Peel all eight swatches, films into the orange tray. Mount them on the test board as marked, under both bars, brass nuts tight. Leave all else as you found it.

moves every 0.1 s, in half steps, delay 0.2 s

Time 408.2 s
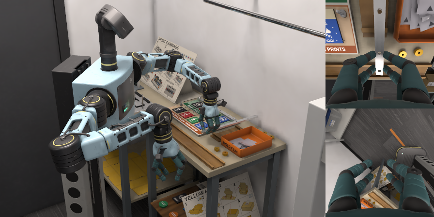C526 R505707547517598496404517522030t519477631i519523631m481523631r481477631e430662511 L550739682500600500551500414011t518513630i519486631m481486631r481513631e507678746

L492496530502450498500
L491494537500442498500
L490496539500438500500
L492496539500436500500
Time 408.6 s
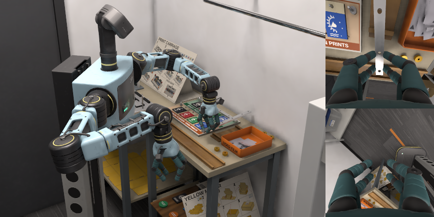C526 R505707547517598496404517522030t519477631i519523631m481523631r481477631e430662511 L549739686500600500570500428011t518513630i519486631m481486631r481513631e504677748

L494496538502436500500
L496496538502436500500
L496496538502436500500
L498496539502436500500
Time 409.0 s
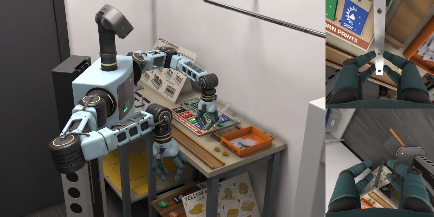C526 R505707547517598496404517522030t519477631i519523631m481523631r481477631e430662511 L548738693500600500591500459011t518513630i519486631m481486631r481513631e500674752

L501498545502438500500
L507500552502438500500
L513500563502438500500
L521502569502436500500
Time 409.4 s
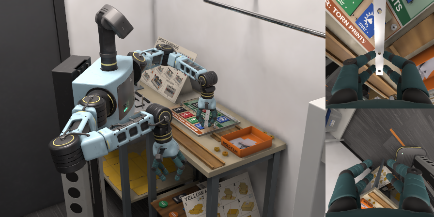C526 R505707547517598496404517522030t519477631i519523631m481523631r481477631e430662511 L548738700500600500600500494011t518513630i519486631m481486631r481513631e496672755

L528502574504436499500
L532504573504438499500
L530508565504442499500t501475486i500541469m500542468
L526514554502450500500
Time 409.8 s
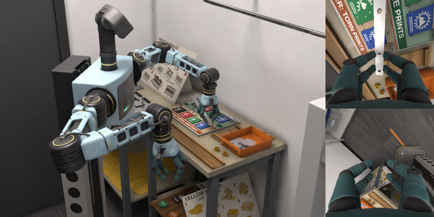C526 R505707547517598496404517522030t519477631i519523631m481523631r481477631e430662511 L552739710500600501597500526011t518513630i519486631m481486631r481513631e493670756

L518522537502466500500
L511528522
L504524509
hold
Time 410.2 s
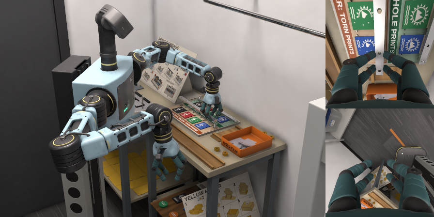C526 R505707547517598496404517522030t519477631i519523631m481523631r481477631e430662511 L556742719499600501586500551011t519513630i519486631m481486631r481513631e492670757

hold
L496498501
hold
hold
hold
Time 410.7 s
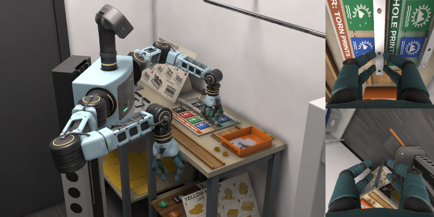C526 R505707547517598496404517522030t519477631i519523631m481523631r481477631e430662511 L556744719500600501586500551011t519513630i519486631m481486631r481513631e492670756

hold
hold
L498498498
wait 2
L500498498
L499500496
L501504496
L500508498
L500510500
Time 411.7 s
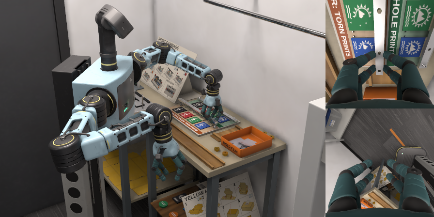C526 R505707547517598496404517522030t519477631i519523631m481523631r481477631e430662511 L556744719500600501586500551011t519513630i519486631m481486631r481513631e493671756

L498510500
L498510500
L498510498t499475487
L498512498
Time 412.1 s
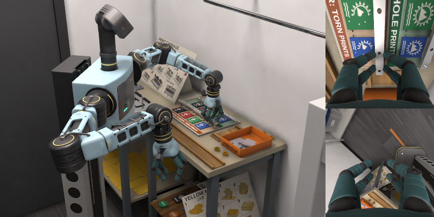C526 R505707547517598496404517522030t519477631i519523631m481523631r481477631e430662511 L557746719500600501586500551011t519513630i519486631m481486631r481513631e493671756

L498512498
L498512498
L498510498
L498508498
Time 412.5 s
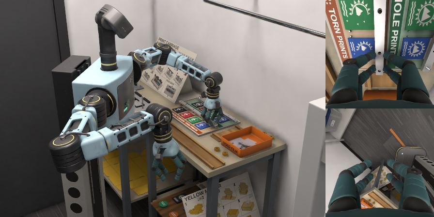C526 R505707547517598496404517522030t519477631i519523631m481523631r481477631e430662511 L556748719500600501586500551011t518513630i519486631m481486631r481513631e493672756

hold
hold
hold
L498500498500500500500t500481491i500533480m500534478r500469481
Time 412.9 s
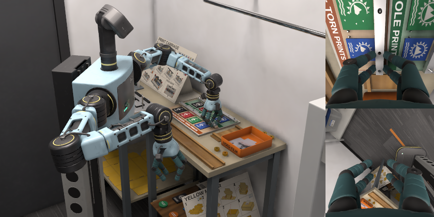C526 R505707547517598496404517522030t519477631i519523631m481523631r481477631e430662511 L556750719500600501586500551011t518513630i519486631m481486631r481513631e494672756

Lt500493498i500512495m500513495r500488495
Lt500501500i500499500m500499500r500501500
L500498500t500503500i500497500m500497500r500503500
Lt500504500i500495500m500495500r500504500
Lt500509500i500490500m500490500r500509500
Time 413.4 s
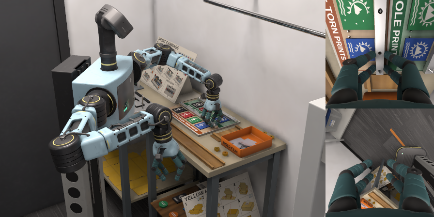C526 R505707547517598496404517522030t519477631i519523631m481523631r481477631e430662511 L556750719500600501586500551015t518516631i519485631m481485631r481516631e494672756

Lt500507500i500491500m500492500
Li500495500m500495500r500505500
hold
hold
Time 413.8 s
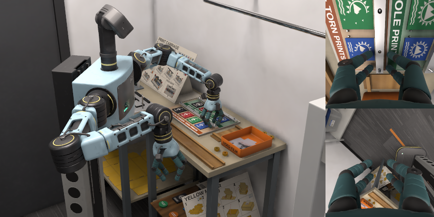C526 R505707547517598496404517522030t519477631i519523631m481523631r481477631e430662511 L557750719500600501586500551032t518524631i519476631m481476631r481524631e494672756

hold
L498500498
L498496498
L498476498
L498450498
L498432488500508500500
L500428469500520500500
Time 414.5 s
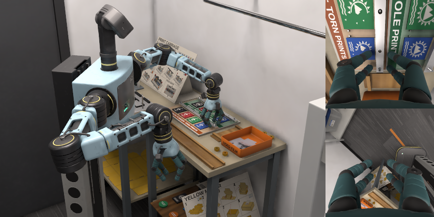C526 R505707547517598496404517522030t519477631i519523631m481523631r481477631e430662511 L557747719500600501586500551032t518524631i519476631m481476631r481524631e493671756

L502448434498546500500e528502486
L505470397498570500500e549516471
L506488366496590501500
L507494347496602501500
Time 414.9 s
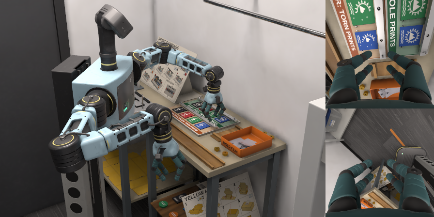C526 R505707547517598496404517522030t519477631i519523631m481523631r481477631e430662511 L557738712500600501593500538032t518524631i519476631m481476632r481524631e494671756

L507496339496610501500
L509498337496612499500
L507498339496610501500
L506498345496606501500
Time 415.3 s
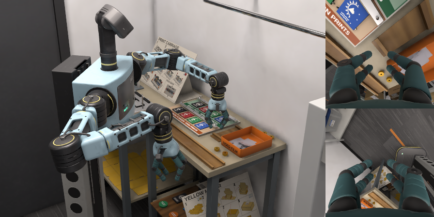C526 R505707547517598496404517522030t519477631i519523631m481523631r481477631e430662511 L559737688499600500598501480032t518524631i519476631m481476631r481524631e507676747

L506498362496596501500
L504504383496582501500
L504522413496560501500
L502540440498540498500
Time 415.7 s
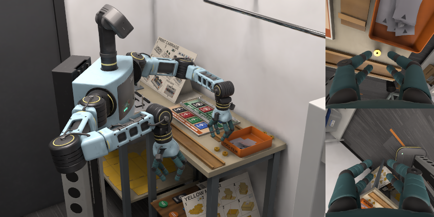C526 R505707547517598496404517522030t519477631i519523631m481523631r481477631e430662511 L561737660497600499566501425032t518524631i519476631m481476631r481524631e522682726

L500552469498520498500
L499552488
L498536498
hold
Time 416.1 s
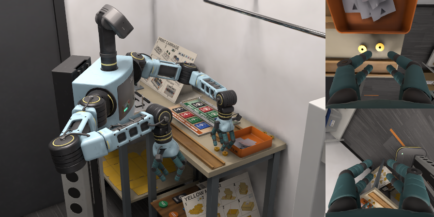C526 R505707547517598496404517522030t519477631i519523631m481523631r481477631e430662511 L562743652497600499552501415032t518524631i519476631m481476631r481524631e525684720

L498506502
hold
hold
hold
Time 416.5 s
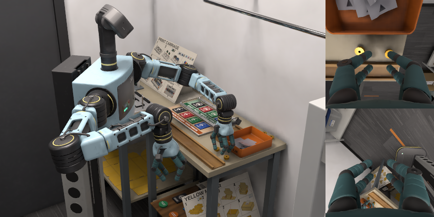C526 R505707547517598496404517522030t519477631i519523631m481523631r481477631e430662511 L561746652497600498552500414032t518524631i519476631m481476631r481524631e524686719

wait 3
L498498502
hold
hold
L518500496502500498500
L536500488503500495500
L546502484
L543500483503500495500
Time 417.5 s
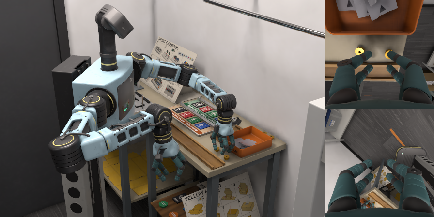C526 R505707547517598496404517522030t519477631i519523631m481523631r481477631e430662511 L563746652498600499552500415032t518524631i519476631m481476631r481524631e525686717

L529500490
hold
hold
hold
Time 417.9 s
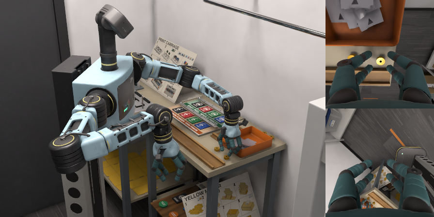C526 R505707547517598496404517522030t519477631i519523631m481523631r481477631e430662511 L570747650499600500552501415032t518524631i519476631m481476631r481524631e527686713

hold
hold
L498512502
L498526502
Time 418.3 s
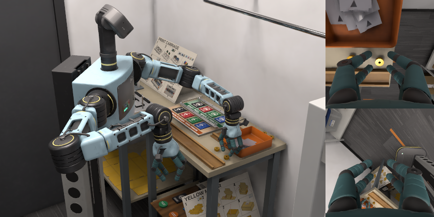C526 R505707547517598496404517522030t519477631i519523631m481523631r481477631e430662511 L570747650500600500552500415032t518524631i519476631m481476631r481524631e527686713

L498534502
L498534502
L498522502
hold
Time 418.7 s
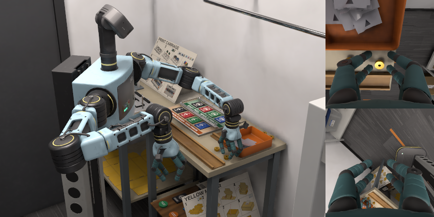C526 R505707547517598496404517522030t519477631i519523631m481523631r481477631e430662511 L570752650500600501552501415032t518524631i519476631m481476631r481524631e526687712

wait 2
L498500502
hold
Lt500496500i500505500m500506500r500495500
hold
Lt500496500m500506500r500495500
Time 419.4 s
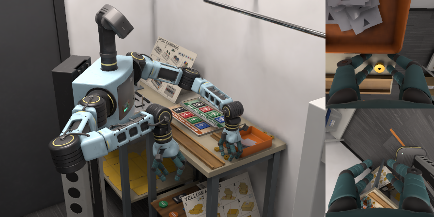C526 R505707547517598496404517522030t519477631i519523631m481523631r481477631e430662511 L570753650500600500552500415032t518524631i519476631m481476631r481524631e526688712

Lt500496500i500505500m500505500r500495500
Lt501500500i500501500m500502499r500499500
Lt500494498i500510497m500512496r500489496
Lt500487495i500520491m500523489r500478490
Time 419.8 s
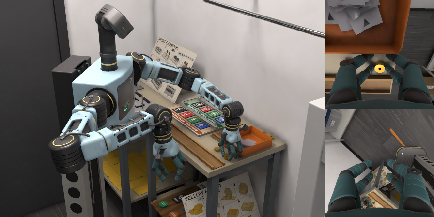C526 R505707547517598496404517522030t519477631i519523631m481523631r481477631e430662511 L570753650500600500552500415022t518519631i519481631m481481632r481520631e526688712

Lt500482492i500527486m500531484r500469484
L498486500t500488494i500519489m500529485r500471485
L498462500t500497498i500506497m500523489r500477489
L497436505498500498500t500504502i500496502m500514495r500486495
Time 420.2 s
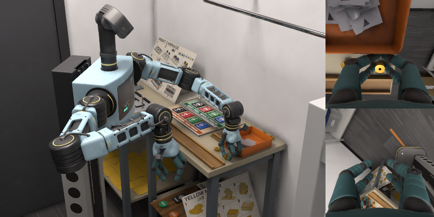C526 R505707547517598496404517522030t519477631i519523631m481523631r481477631e430662511 L570753650500600500552500415000t518508627i519497625m481484631r481518630e526688712

L497418513498502498500t500510504i500486505m500504499r500496499
L495422542500506500500m500504499r500497499
L491444582500514500500t500502500i500497501m500511496r500489496
L486470619500522502500t500492497i500510496m500519492r500481493
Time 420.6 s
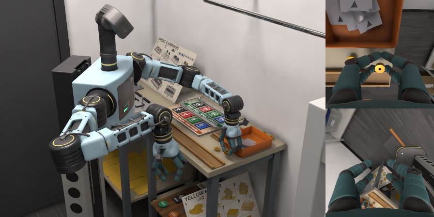C526 R505707547517598496404517522030t519477631i519523631m481523631r481477631e430662511 L570745650501600500552499414003t518512628i519493626m481483631r481518631e526685714

L482490649500528502500t500485493i500521489m500528485r500472486
L481498661500530502500t500485493i500521488m500531483r500469483
L482500667500530502500t500493497i500512494m500528486r500472486
L480502668500530502500t500499500i500502499m500520491r500480491
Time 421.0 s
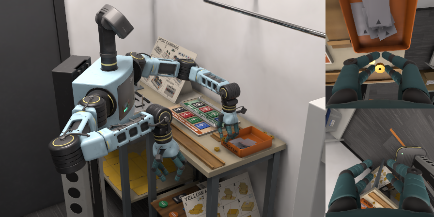C526 R505707547517598496404517522030t519477631i519523631m481523631r481477631e430662511 L568738666501600499543499410000t518509627i519496625m481484630r481518631e521681728

L480502668502530502500t500506503i500492504m500511497r500490497
L480502666502530500500t500510503i500486505m500503499r500497499
L482502665502530500500t500509503
L480502666500530500500t500501500i500499500m500512496r500489496
